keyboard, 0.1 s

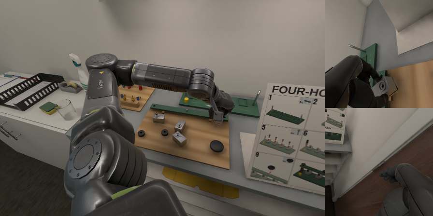R 449 182 -258, 0 100 0, 88 0 47, 96, tips 15 -12 123, 21 106 124, 4 106 125, -13 107 122, -28 104 102. L 192 421 415, -4 96 26, -98 1 -19, 14, tips 15 -27 124, 16 -66 125, 7 -45 63, -10 -42 56, -22 -41 51. Base. Head 62 39. Camera 494, -5 66 75, 100 7 0

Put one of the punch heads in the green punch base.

L> d11 r2 w19 e4 l1 x13
